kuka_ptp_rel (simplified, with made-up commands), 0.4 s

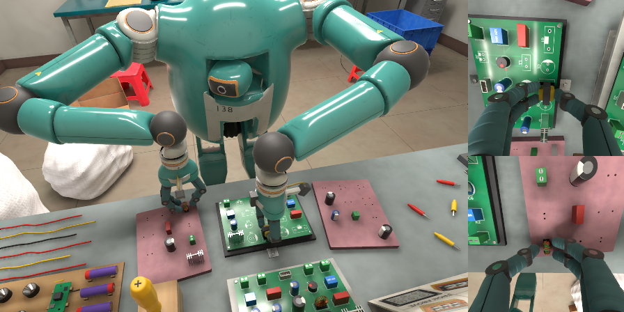R joints 73 66 -69 130 -104 85 -14, 347 -189 40, -1 -2 -100, 8 -100 2, 19, tips 0 -19 146, 12 17 147, -12 17 147. L joints 100 31 -87 87 -90 76 76, 468 -4 45, -1 1 -100, 100 -1 -1, 18, tips 0 19 145, 12 -17 146, -12 -16 147. Torso joints 456. Base. Camera 808 -127 594, -73 11 -67, 19 98 -4

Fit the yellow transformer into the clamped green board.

R: PTP_REL {A1 -0.48, A2 -0.28, A3 -0.39, A4 -0.33, A5 -0.77, A6 -0.36, A7 -0.09}
R: GRIP(18.9)
L: PTP_REL {A1 -0.23, A2 -0.12, A3 -0.14, A4 -0.15, A5 -0.20, A6 -0.21, A7 -0.05}
L: GRIP(3.3)
